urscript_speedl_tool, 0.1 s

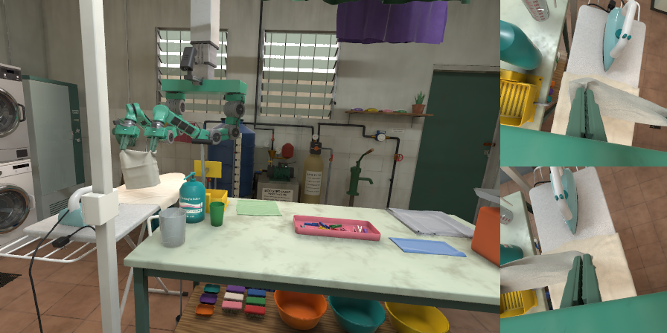R -672 190 1280, -6 88 -48, -99 0 13, 2. L -507 189 1259, -6 88 -48, -99 0 13, 2. Base. Camera 488, 1 18 98, 100 -5 0

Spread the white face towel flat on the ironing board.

speedl(in_tool([0.129, 0.081, 0.128, 0.03, -0.02, -0.03]), a=5) # right
rq_move(243) # right
speedl(in_tool([0.114, 0.086, 0.123, 0.11, -0.01, -0.07]), a=5) # left
rq_move(255) # left
set_base([0.000, 0.000, 0.00])
